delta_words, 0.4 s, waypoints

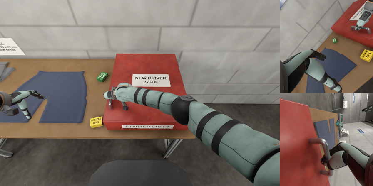R -166 609 450, 0 82 57, -100 0 0, 0, tips 12 38 102, 18 41 105, 4 41 104. L -439 453 279, 0 100 0, 1 0 -100, 81, tips 13 10 103, 18 -89 104, 3 -89 105. Base. Head 0 52. Camera 1556, 0 79 62, 100 0 0

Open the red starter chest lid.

R right 1 up 11 tipleft 1 open 1t507531480i497475484m500489493 L near 1 B500500500 E500500
